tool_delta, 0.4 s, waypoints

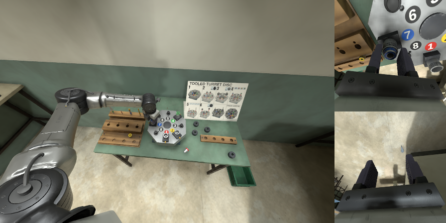R 419 366 -212, 0 100 0, 100 0 -3, 61. L -98 622 395, 0 100 0, 82 0 -57, 34. Base. Head 40 54. Camera 766, 0 80 59, 100 0 0

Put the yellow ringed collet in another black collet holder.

R500500500 L499499488500500500501 B500500500 E500500
